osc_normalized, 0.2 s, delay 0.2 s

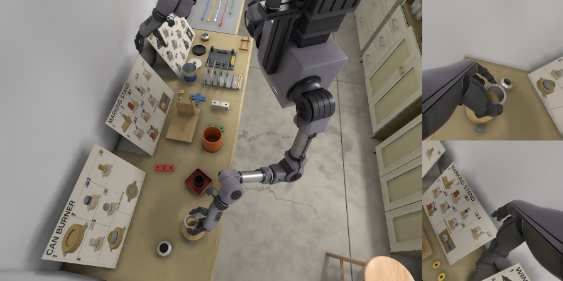R 508 -359 347, 0 0 -100, 100 0 0, 96, tips 15 -12 123, 26 105 124, 5 106 125, -16 106 122, -40 102 103. L 544 398 106, 73 -27 -62, -26 -96 11, 30, tips 14 -15 124, 23 -75 126, 5 -44 63, -12 -42 56, -28 -39 52. Base. Camera 538 579 1108, -16 -45 -88, -95 31 2

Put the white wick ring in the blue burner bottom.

[0.000, 0.000, 0.000, 0.000, 0.000, 0.000, -1.00, 0.000, 0.000, 0.000, 0.000, 0.000, 0.000, 0.000, 0.000, 0.000, 0.000, 0.000, 0.000, 0.000, 0.000, 0.000, 0.000, 0.000, 0.000, 0.000, 0.000, 0.000, 0.69, 0.000, 0.000, 0.000, 0.000, 0.000, 0.000, 0.000, 0.000, 0.000, 0.000, 0.000, 0.000, 0.000, 0.000, 0.000, 0.000, 0.000, 0.000]
